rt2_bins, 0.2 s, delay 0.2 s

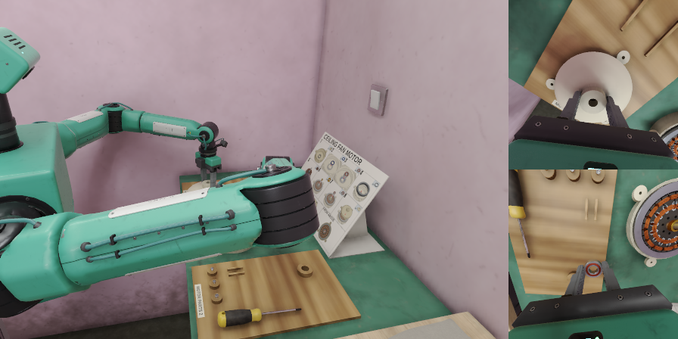R 620 -102 103, 0 0 -100, 0 100 0, 33. L 605 372 64, -2 0 -100, 26 -97 0, 49. Base. Camera 207 -744 651, 43 80 -41, 88 -47 2

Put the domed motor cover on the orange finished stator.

0 120 162 140 128 128 128 198 128 128 128 128 128 128 167 128 128 128
